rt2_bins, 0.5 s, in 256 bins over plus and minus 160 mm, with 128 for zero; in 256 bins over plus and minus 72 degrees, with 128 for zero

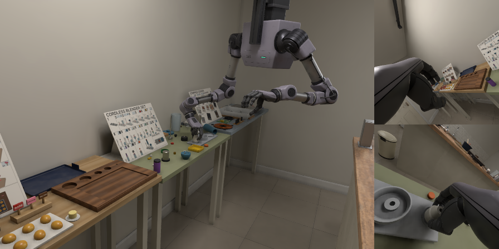R 279 -276 828, 1 0 -100, -26 97 0, 31, tips 15 22 124, 22 69 126, 5 68 125, -12 43 56, -28 40 50. L 370 281 1144, 67 -2 -74, -72 22 -66, 40, tips 15 -19 124, 23 -74 125, 5 -75 125, -13 -75 122, -34 -75 109. Base. Camera 1277 1230 1393, -50 -83 -26, -86 51 6

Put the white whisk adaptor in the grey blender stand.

0 128 128 122 128 128 128 212 128 128 128 128 128 128 128 128 128 128 128 128 128 128 128 128 128 128 128 128 128 148 128 128 128 128 128 128 128 128 128 128 128 128 128 128 128 128 128 128
